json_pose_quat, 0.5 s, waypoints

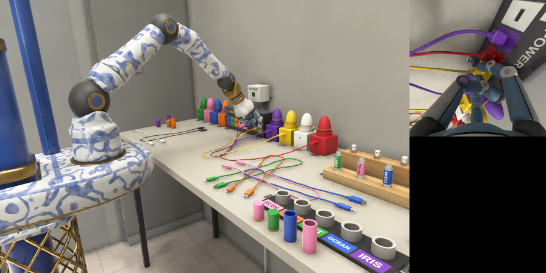R 727 77 52, 53 -4 -84, 84 -11 53, 20, tips 0 28 103, 13 1 144, -13 3 144. Base. Camera -71 -895 360, 47 84 -26, 86 -50 -7
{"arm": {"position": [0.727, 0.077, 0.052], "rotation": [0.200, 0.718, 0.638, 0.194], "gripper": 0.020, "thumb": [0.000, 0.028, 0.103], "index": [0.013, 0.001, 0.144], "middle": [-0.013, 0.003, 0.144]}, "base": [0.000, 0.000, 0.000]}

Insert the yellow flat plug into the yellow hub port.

{"arm": {"position": [0.725, 0.076, 0.054], "gripper": 0.036, "index": [0.024, 0.007, 0.142], "middle": [-0.025, 0.010, 0.143]}}
